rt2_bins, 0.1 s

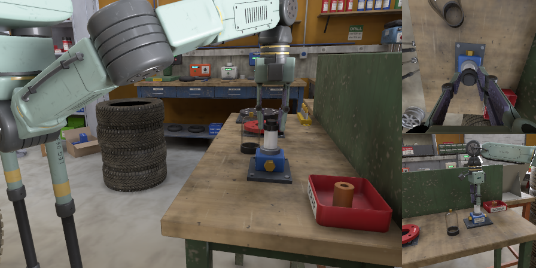R 681 310 1007, 0 0 -100, 95 30 0, 34. Camera 826 -339 1157, -44 86 -27, 89 45 -2

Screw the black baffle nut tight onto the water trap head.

0 128 128 128 128 128 87 194
